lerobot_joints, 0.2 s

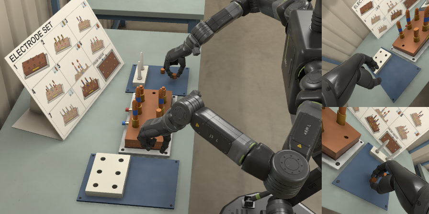R joints 61 65 -78 114 -140 59 -119, 469 -285 32, 0 0 -100, 100 -1 0, 11, tips 15 34 124, 24 61 125, 6 60 125, -10 40 62, -21 40 56. L joints 66 70 -56 108 75 -67 16, 482 322 179, 0 0 -100, -94 34 0, 26, tips 15 -26 125, 23 -67 125, 6 -68 125, -10 -40 66, -22 -39 59. Torso joints 330. Base. Camera 359 1396 1192, 8 -78 -62, -99 -10 0
{"right_j1.pos": 61.5, "right_j2.pos": 64.8, "right_j3.pos": -78.4, "right_j4.pos": 113.6, "right_j5.pos": -139.7, "right_j6.pos": 59.2, "right_j7.pos": -119.3, "right_grip.pos": 11, "right_thumb_x.pos": 15.3, "right_thumb_y.pos": 34.4, "right_thumb_z.pos": 124.2, "right_index_x.pos": 24.1, "right_index_y.pos": 60.5, "right_index_z.pos": 125.3, "right_middle_x.pos": 6.2, "right_middle_y.pos": 60.0, "right_middle_z.pos": 125.4, "right_ring_x.pos": -9.9, "right_ring_y.pos": 40.1, "right_ring_z.pos": 61.8, "right_little_x.pos": -20.7, "right_little_y.pos": 39.5, "right_little_z.pos": 56.1, "left_j1.pos": 66.0, "left_j2.pos": 70.1, "left_j3.pos": -56.0, "left_j4.pos": 108.2, "left_j5.pos": 75.5, "left_j6.pos": -66.6, "left_j7.pos": 16.0, "left_grip.pos": 27, "left_thumb_x.pos": 14.7, "left_thumb_y.pos": -26.3, "left_thumb_z.pos": 124.7, "left_index_x.pos": 23.5, "left_index_y.pos": -67.2, "left_index_z.pos": 125.3, "left_middle_x.pos": 6.1, "left_middle_y.pos": -67.6, "left_middle_z.pos": 124.9, "left_ring_x.pos": -9.8, "left_ring_y.pos": -40.2, "left_ring_z.pos": 65.9, "left_little_x.pos": -21.5, "left_little_y.pos": -39.3, "left_little_z.pos": 59.2, "t1.pos": 330.2, "forward.pos": 0.0, "left.pos": 0.0, "turn_left.pos": 0.0}

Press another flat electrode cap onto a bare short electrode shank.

{"right_j1.pos": 65.0, "right_j2.pos": 62.8, "right_j3.pos": -76.8, "right_j4.pos": 114.4, "right_j5.pos": -136.2, "right_j6.pos": 64.2, "right_j7.pos": -120.3, "right_grip.pos": 0, "right_thumb_x.pos": 16.2, "right_thumb_y.pos": 48.1, "right_thumb_z.pos": 120.1, "right_index_x.pos": 22.8, "right_index_y.pos": 53.6, "right_index_z.pos": 123.3, "right_middle_x.pos": 5.9, "right_middle_y.pos": 52.5, "right_middle_z.pos": 122.3, "right_ring_x.pos": -9.9, "right_ring_y.pos": 40.1, "right_ring_z.pos": 58.8, "right_little_x.pos": -20.2, "right_little_y.pos": 40.3, "right_little_z.pos": 54.6, "left_j1.pos": 66.0, "left_j2.pos": 70.1, "left_j3.pos": -56.0, "left_j4.pos": 108.2, "left_j5.pos": 75.5, "left_j6.pos": -66.6, "left_j7.pos": 16.0, "left_grip.pos": 27, "left_thumb_x.pos": 14.8, "left_thumb_y.pos": -26.0, "left_thumb_z.pos": 124.2, "left_index_x.pos": 23.5, "left_index_y.pos": -67.5, "left_index_z.pos": 125.2, "left_middle_x.pos": 6.0, "left_middle_y.pos": -67.6, "left_middle_z.pos": 124.9, "left_ring_x.pos": -9.8, "left_ring_y.pos": -40.0, "left_ring_z.pos": 65.2, "left_little_x.pos": -21.3, "left_little_y.pos": -39.3, "left_little_z.pos": 59.3, "t1.pos": 330.2, "forward.pos": -0.1, "left.pos": 0.2, "turn_left.pos": 0.0}
